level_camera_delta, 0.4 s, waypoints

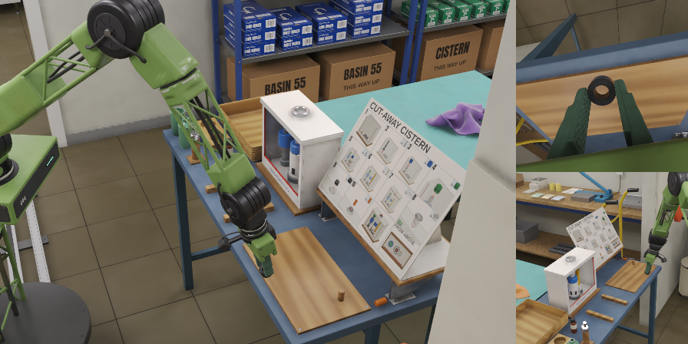R 19 1068 1155, 20 98 8, -47 2 88, 31. Base. Camera 1908, 0 56 83, 100 0 0

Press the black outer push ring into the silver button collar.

R501426579488443495469 B500500500
